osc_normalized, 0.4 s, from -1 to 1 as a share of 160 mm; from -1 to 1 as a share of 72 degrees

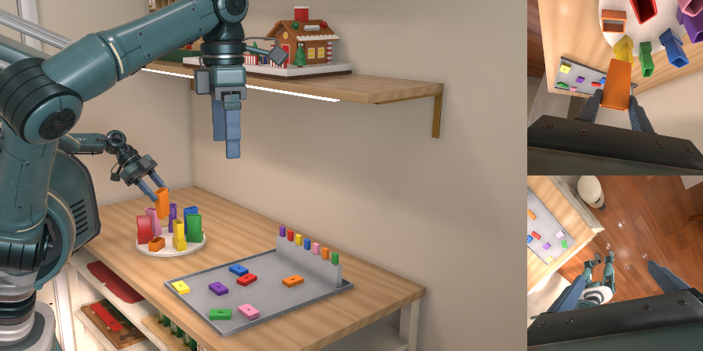R 388 -284 540, 0 0 -100, 0 -100 0, 110. L 313 524 201, 58 -36 -73, 66 73 17, 45. Base. Camera 245 -1128 737, 23 93 -28, 97 -24 -1

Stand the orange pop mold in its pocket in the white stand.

[0.000, 0.000, 0.000, 0.000, 0.000, 0.000, -1.00, -0.113, 0.064, -0.355, -0.091, 0.041, 0.053, 0.25, 0.000, 0.000, 0.000]
